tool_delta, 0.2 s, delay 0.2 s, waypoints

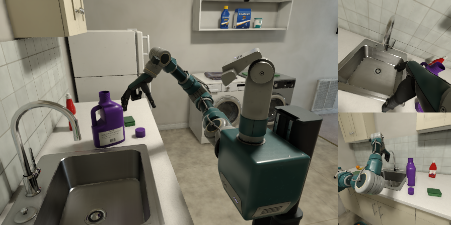R -123 311 832, 9 96 -27, -99 8 -6, 96, tips 15 -12 123, 23 106 124, 6 106 125, -10 40 66, -21 39 60. Camera 759, 0 38 93, 100 0 0

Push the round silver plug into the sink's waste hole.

R561563578515516507500t500500500i500500500m500500500r500500500l500500500
